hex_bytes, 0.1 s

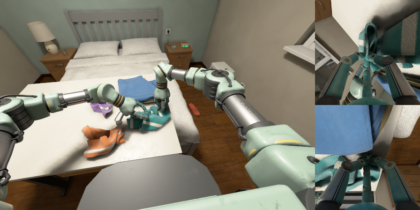R 29 560 474, 3 98 -20, 93 -10 -35, 1, tips 0 -6 146, 8 9 146, -7 2 146. L -65 511 376, 71 71 -1, -71 71 1, 1, tips 0 7 148, 8 -6 147, -6 -5 147. Base. Head -8 48. Camera 1409, 0 74 67, 100 0 0

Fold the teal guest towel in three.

7EB80E79C8337F6870BE08008008008008008008008008007FD7DF7BF7E37F6874B5D800800800800800800800800800800800800800800
